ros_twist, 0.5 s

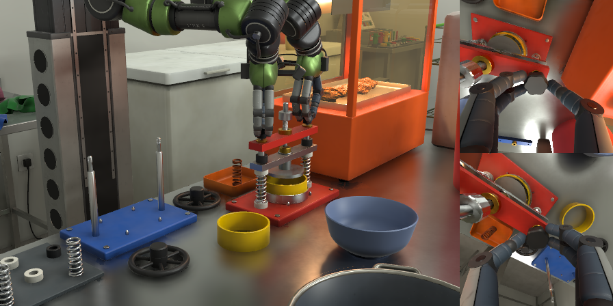R 571 -26 198, 0 0 -100, 64 -77 0, 29, tips 0 -24 145, 12 22 146, -12 23 146. L 572 143 197, 0 0 -100, -16 99 0, 28, tips 0 24 145, 12 -22 146, -12 -21 146. Base. Camera 1282 -932 488, -63 72 -29, 75 66 0

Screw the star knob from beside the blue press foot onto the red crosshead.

right_twist: {linear: {x: 0.000, y: -0.002, z: 0.000}, angular: {x: -0.01, y: 0.00, z: -2.18}}
right_gripper: {position: 0.013}
right_thumb: {thumb_x: 0.000, thumb_y: 0.014, thumb_z: -0.005}
right_index: {index_x: 0.000, index_y: -0.009, index_z: -0.003}
right_middle: {middle_x: 0.000, middle_y: -0.011, middle_z: -0.003}
left_twist: {linear: {x: 0.000, y: -0.002, z: 0.001}, angular: {x: -0.02, y: 0.01, z: -2.16}}
left_gripper: {position: 0.012}
left_thumb: {thumb_x: 0.000, thumb_y: -0.006, thumb_z: -0.003}
left_index: {index_x: 0.000, index_y: 0.008, index_z: -0.003}
left_middle: {middle_x: 0.000, middle_y: 0.006, middle_z: -0.001}
cmd_vel: {linear: {x: 0.000, y: 0.000}, angular: {z: 0.000}}
